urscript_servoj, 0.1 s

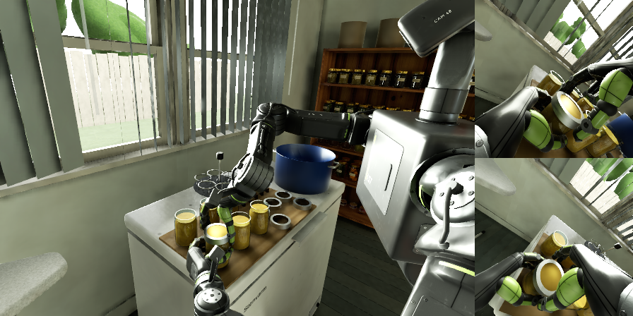R joints 93 6 -104 99 61 -98 126, 460 10 112, -1 -1 -100, 85 -53 0, 84, tips 15 -3 124, 24 96 125, 7 96 125, -10 41 65, -22 39 59. L joints 29 37 -53 90 130 -27 -6, 463 11 65, -25 -95 -21, -97 25 0, 60, tips 15 -7 124, 21 -82 125, 4 -83 125, -12 -83 122, -28 -80 110. Torso joints 459. Base. Camera 309 562 527, 18 -92 -34, -98 -20 4
servoj([1.6243, 0.1012, -1.8158, 1.7323, 1.0681, -1.7165, 2.2058]) # right
rq_move(31) # right
set_thumb([0.015, -0.003, 0.124]) # right
set_index([0.024, 0.096, 0.125]) # right
set_middle([0.007, 0.096, 0.125]) # right
set_ring([-0.010, 0.041, 0.065]) # right
set_little([-0.022, 0.039, 0.059]) # right
servoj([0.5106, 0.6496, -0.9300, 1.5677, 2.2691, -0.4681, -0.1066]) # left
rq_move(95) # left
set_thumb([0.015, -0.007, 0.124]) # left
set_index([0.021, -0.082, 0.125]) # left
set_middle([0.004, -0.083, 0.125]) # left
set_ring([-0.012, -0.083, 0.122]) # left
set_little([-0.028, -0.080, 0.110]) # left
set_torso([0.459])
set_base([0.000, 0.000, 0.0000])

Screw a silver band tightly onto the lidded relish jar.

servoj([1.6615, 0.2368, -1.8639, 1.8875, 0.9338, -1.4519, 1.8768]) # right
rq_move(30) # right
set_index([0.024, 0.097, 0.125]) # right
set_middle([0.007, 0.097, 0.125]) # right
set_ring([-0.010, 0.040, 0.066]) # right
set_little([-0.021, 0.039, 0.060]) # right
servoj([0.5065, 0.6459, -0.9259, 1.5599, 2.2725, -0.4738, -0.1122]) # left
rq_move(133) # left
set_thumb([0.016, -0.045, 0.117]) # left
set_index([0.020, -0.063, 0.122]) # left
set_middle([0.004, -0.072, 0.124]) # left
set_ring([-0.012, -0.076, 0.121]) # left
set_torso([0.460])
set_base([0.000, 0.000, 0.0002])
